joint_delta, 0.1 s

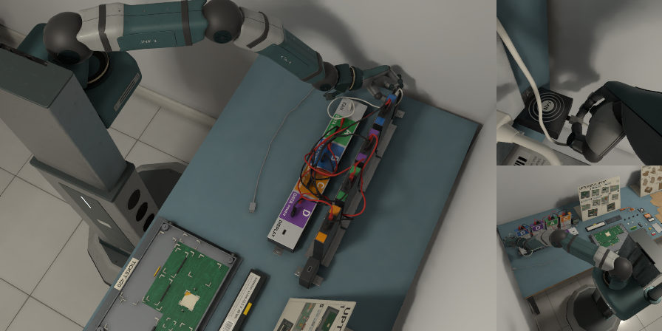R joints 58 84 59 -34 -70, 459 -689 85, -11 -88 -46, 98 -16 7, 1, tips 18 35 106, 19 57 108, 7 45 63. Torso joints 768. Base. Camera -464 -791 1431, 37 26 -89, 45 -89 -7

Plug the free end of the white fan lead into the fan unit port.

R500502498501499499t502508497i501492496m500500501 B500500500
